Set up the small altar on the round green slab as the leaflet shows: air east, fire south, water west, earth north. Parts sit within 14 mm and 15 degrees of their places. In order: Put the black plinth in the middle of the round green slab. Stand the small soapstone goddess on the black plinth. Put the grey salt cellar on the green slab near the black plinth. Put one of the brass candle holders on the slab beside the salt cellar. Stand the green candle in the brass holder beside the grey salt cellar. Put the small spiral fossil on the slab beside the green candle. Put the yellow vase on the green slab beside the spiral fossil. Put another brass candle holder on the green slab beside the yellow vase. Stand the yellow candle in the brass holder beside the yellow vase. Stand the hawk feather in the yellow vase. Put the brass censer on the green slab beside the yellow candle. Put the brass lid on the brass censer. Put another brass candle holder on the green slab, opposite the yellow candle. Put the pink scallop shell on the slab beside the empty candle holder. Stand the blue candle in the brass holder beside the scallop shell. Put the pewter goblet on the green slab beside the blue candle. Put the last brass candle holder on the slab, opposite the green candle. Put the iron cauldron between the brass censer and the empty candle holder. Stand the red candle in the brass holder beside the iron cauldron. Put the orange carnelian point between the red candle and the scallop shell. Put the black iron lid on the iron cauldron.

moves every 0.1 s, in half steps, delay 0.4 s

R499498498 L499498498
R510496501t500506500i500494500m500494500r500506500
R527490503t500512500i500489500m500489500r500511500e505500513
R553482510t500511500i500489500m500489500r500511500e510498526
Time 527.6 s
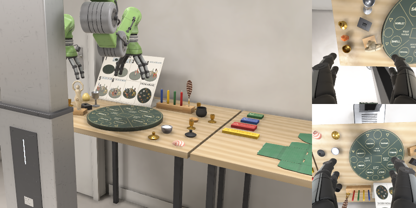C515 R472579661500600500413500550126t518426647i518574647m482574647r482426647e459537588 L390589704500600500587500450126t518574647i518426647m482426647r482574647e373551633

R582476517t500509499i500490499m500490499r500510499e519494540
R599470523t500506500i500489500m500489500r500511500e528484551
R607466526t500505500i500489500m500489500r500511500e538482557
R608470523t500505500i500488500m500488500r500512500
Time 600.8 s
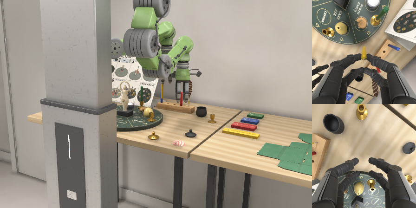C515 R535610679499600499491499400023t518480647i518519647m482519647r482481647e502560611 L511595702502600501499499600006t518510646i518488646m482495644r482506644e444550665

R517514507501516497500 L465506398
L474518428
L486528458
L494536481
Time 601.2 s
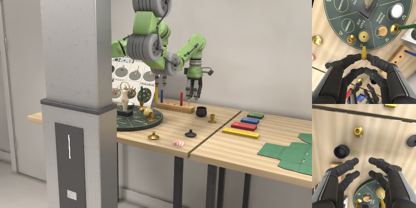C515 R548610684499600499459499409023t518480647i518519647m482519647r482481647e509559619 L503594677501600501499499600006t518510646i518488646m482495644r482506644e431551653

Re500498500 L497532495e500522500
hold
hold
hold
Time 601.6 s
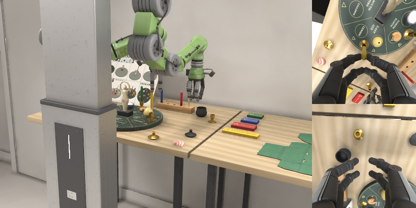C515 R548611684500600500457500410023t518480647i518519647m482519647r482481647e509560620 L500599667500600501499499600006t518510646i518488646m482495644r482506644e426553649

hold
R499498498
hold
hold
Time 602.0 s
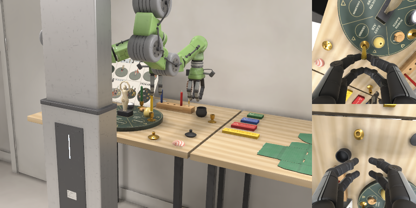C515 R549611684500600500457500410023t518480647i518519647m482519647r482481647e509560619 L500601667500600500499500600006t518510646i518488646m482495644r482506644e426555649

hold
L498500501
L497502504
L498502505
hold
L499502498
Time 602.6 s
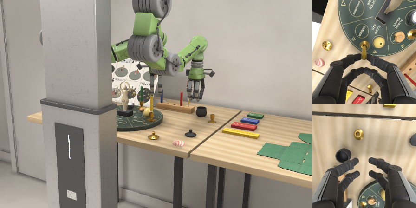C515 R549611684500600500457500410023t518480647i518519647m482519647r482481647e509560619 L500601667500600500499500600006t518510646i518488646m482495644r482506644e426555649

L498506496
L497510499
L497510499
L497510499
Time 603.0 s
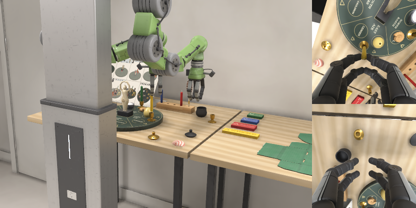C515 R549611684500600500457500410023t518480647i518519647m482519647r482481647e509560619 L500601668500600500499500600006t518510646i518488646m482495644r482506644e427555649

L497512499
L497512499i501525487
L499510498i501525487
L499510498i501525487
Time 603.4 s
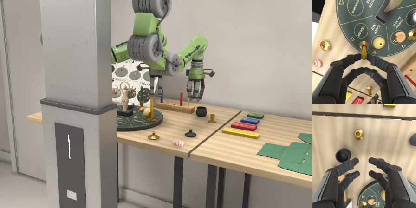C515 R549611684500600500457500410023t518480647i518519647m482519647r482481647e509560619 L500603668500600500499500600006t518510646i518488646m482495644r482506644e426556649

L497510499i501525487
L497510499i501525487
L497508499i501525487
L499502498i501525487
